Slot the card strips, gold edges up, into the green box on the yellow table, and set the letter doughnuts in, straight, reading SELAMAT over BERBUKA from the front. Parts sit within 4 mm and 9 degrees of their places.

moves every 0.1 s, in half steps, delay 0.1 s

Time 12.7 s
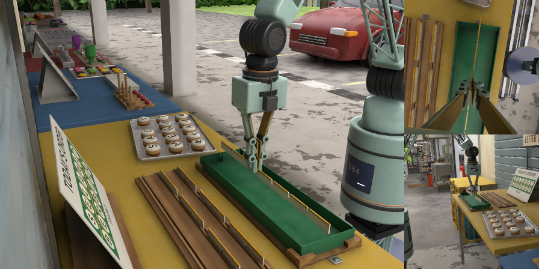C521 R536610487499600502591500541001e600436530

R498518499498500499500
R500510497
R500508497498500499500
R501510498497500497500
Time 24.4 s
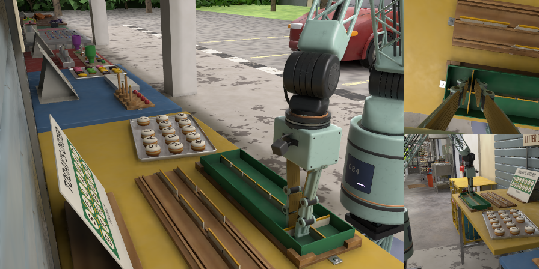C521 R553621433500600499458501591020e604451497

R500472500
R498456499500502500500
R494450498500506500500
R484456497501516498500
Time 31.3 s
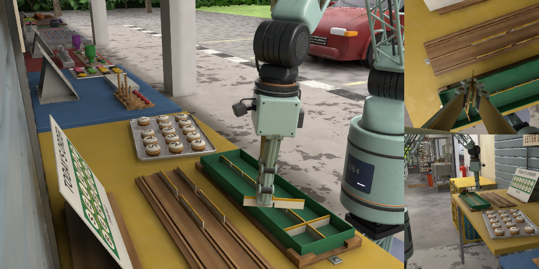C521 R535607441494600499501501600001e601446507

R533500523500462500500
R533502523502464501500
R530504521503468500500
R524508515501474498500
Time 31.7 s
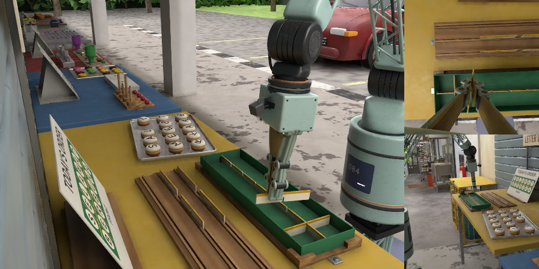C521 R542607446493600497472501596001e606441511

R513508509501482498500
R508506507
R503506503500498500500
R500506500
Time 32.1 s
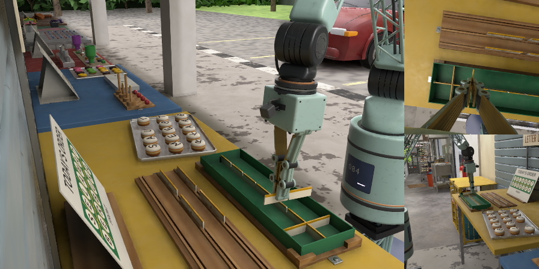C521 R546609449494600497459500591001e607440512

hold
R500502500
hold
hold
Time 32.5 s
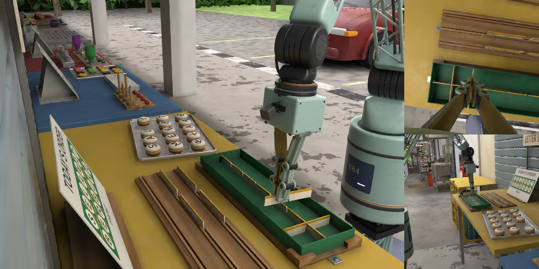C521 R546610449494600497459500591001e607440511

hold
R498506499
R498514499
R500514500500500497500
R502510501501500496500
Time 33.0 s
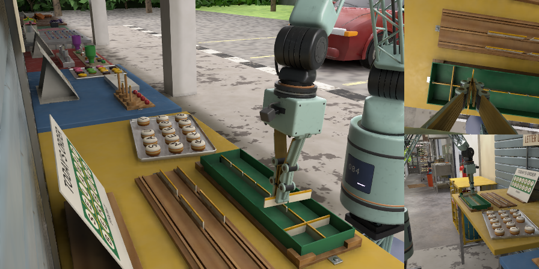C521 R546611449494600497459500591001e606441511

R500510500502500494500
R498512499504500493500
R497512500504500493500
R497512500502500494500
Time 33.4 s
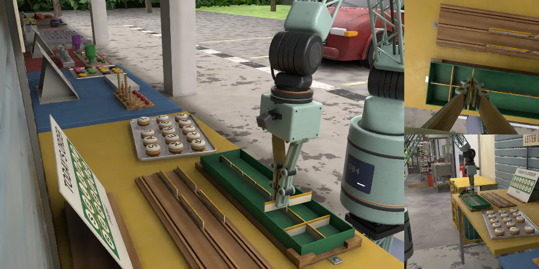C521 R546614449498600499459500591001e604443509

R497520500
R500526500
R500524500
R500518500
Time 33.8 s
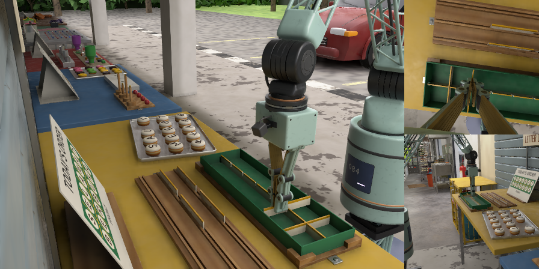C521 R545618449501600500459500591001e600446506

R500514500
R500508500
hold
R500502500
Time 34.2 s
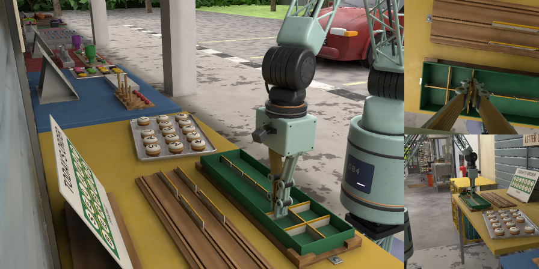C521 R545621449500600500459500591001e599448505

hold
hold
R500502500500500500514
hold
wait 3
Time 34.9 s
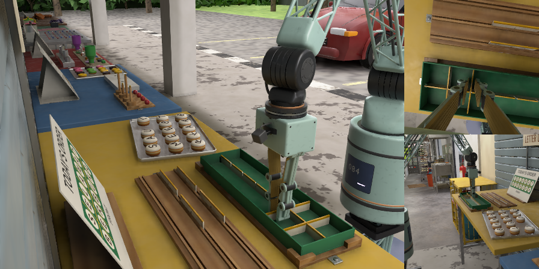C521 R545621449500600500459500591020e599448505

hold
R500486500
R500470500
R497454500500498500500
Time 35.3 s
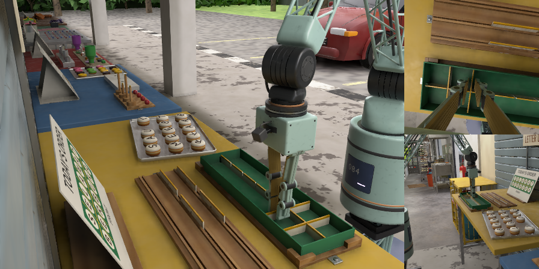C521 R545619449500600500459500591020e599447506

R494450500500494500500
R487458502500484500500
R480474501500474500500
R472488502501468498500
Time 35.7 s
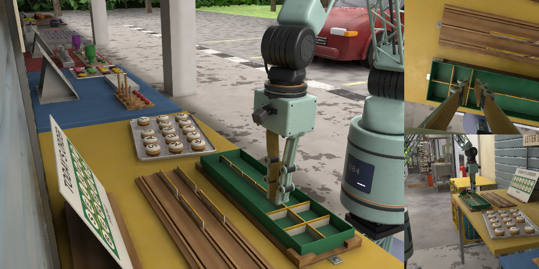C521 R543610449500600499451501587020e603443510

R470496503501464498500
R468500504500462500500
R466500505500462500500
R468500506502462501500
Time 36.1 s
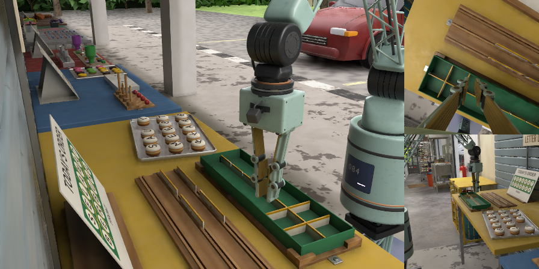C521 R537608450501600500429501570020e600444511

R468502504500462503500
R469500502499462502500
R468500504499462502500
R466500505500462500500
